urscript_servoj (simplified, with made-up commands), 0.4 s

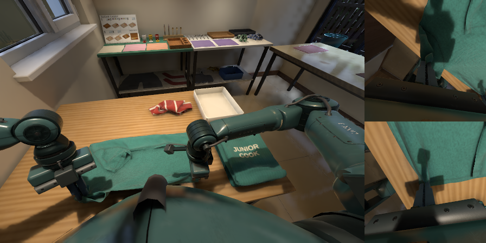R joints 72 36 -94 129 -109 87 8, 290 -92 849, -3 0 -100, 100 -7 -3, 2. L joints 101 64 -113 132 104 -86 -84, 261 239 917, -35 0 -94, 49 -85 -18, 3. Torso joints 383. Base. Head -10 46. Camera 109 -14 1312, 68 -12 -72, -17 -99 0
right: servoj([1.2588, 0.6208, -1.6491, 2.2496, -1.8994, 1.5245, 0.1457])
right: rq_move(250)
left: servoj([1.7643, 1.1202, -1.9679, 2.2970, 1.8102, -1.4969, -1.4690])
left: rq_move(248)
set_torso([0.383])
set_base([0.000, 0.000, 0.0000])
set_head([-0.1734, 0.8045])

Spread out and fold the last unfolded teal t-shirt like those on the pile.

right: servoj([1.2944, 0.6174, -1.5889, 2.1206, -1.7298, 1.5432, 0.0092])
right: rq_move(255)
left: servoj([1.8605, 1.0291, -1.9286, 2.1532, 1.8579, -1.5209, -1.4263])
left: rq_move(254)
set_torso([0.381])
set_base([0.000, 0.000, 0.0001])
